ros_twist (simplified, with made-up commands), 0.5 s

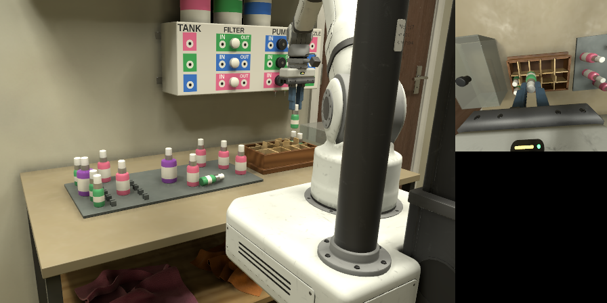R 586 -312 200, 0 0 -100, 1 100 0, 17. Base. Camera -368 515 382, 83 -50 -26, -51 -86 2

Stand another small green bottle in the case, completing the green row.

twist: {linear: {x: -0.010, y: -0.104, z: -0.043}, angular: {x: 0.01, y: 0.01, z: 0.00}}
gripper: {position: 0.000}
cmd_vel: {linear: {x: 0.000, y: 0.000}, angular: {z: 0.000}}
